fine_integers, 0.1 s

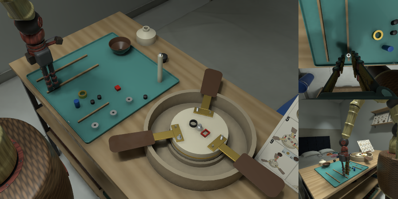R 327 363 47, 0 1 -100, 8 -100 -1, 23. Base. Camera 135 -542 868, 40 54 -74, 79 -61 -1
32663,36314,4681,-31335,-1267,-13,2301,0,0,0

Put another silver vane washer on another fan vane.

32600,36227,4214,-31336,-1269,-13,2301,2,-19,-1
